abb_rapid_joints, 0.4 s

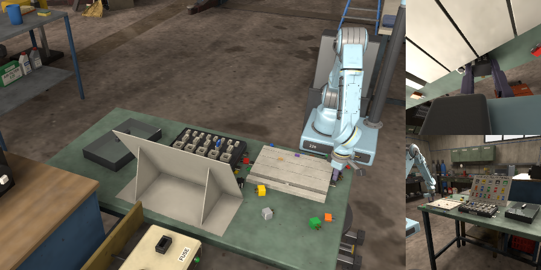R joints -5 30 8 119 -17 37 119, 485 80 17, -1 0 -100, -93 36 1, 28. Torso joints 489. Base. Camera 1688 81 941, -76 -34 -56, -41 91 -1
MoveAbsJ [-4.6,30.4,7.9,119.4,-17.1,36.5,119.5], vmax, fine, tool0;
g_MoveTo 27.5;
Set_torso [489.3];
Set_base [0.0,0.0,0.0];

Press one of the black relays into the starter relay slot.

g_MoveTo 0.0;
